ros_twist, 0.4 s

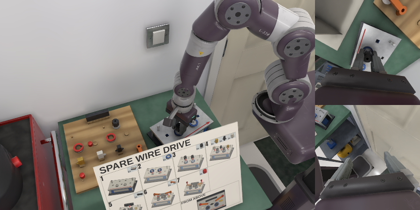R 270 -234 189, 32 59 -74, 82 -56 -9, 94. L 179 442 104, 0 1 -100, 90 43 0, 24. Base. Camera -293 706 884, 59 -23 -77, -36 -93 0

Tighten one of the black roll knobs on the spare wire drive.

right_twist: {linear: {x: 0.000, y: 0.000, z: 0.000}, angular: {x: 0.00, y: 0.00, z: 0.00}}
right_gripper: {position: 0.094}
left_twist: {linear: {x: 0.001, y: -0.001, z: 0.000}, angular: {x: -0.02, y: 0.01, z: -1.52}}
left_gripper: {position: 0.036}
cmd_vel: {linear: {x: 0.000, y: 0.000}, angular: {z: 0.000}}
